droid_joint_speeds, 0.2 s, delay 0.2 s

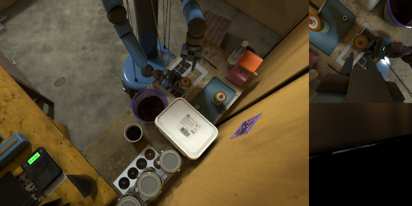R joints -24 7 54 103 -38 62, 489 116 34, 44 86 -26, -89 45 0, 55. L joints -13 -2 119 0 -103 -11, 447 129 163, 24 -6 -97, -41 -91 -4, 40. Torso joints 710. Base. Camera 882 -124 952, -33 6 -94, 18 98 0

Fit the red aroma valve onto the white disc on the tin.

[0.00, 0.00, 0.00, 0.00, 0.00, 0.00, 0.15, 0.00, 0.00, 0.00, 0.00, 0.00, 0.00, 0.57, 0.000, 0.000, 0.000, 0.00]
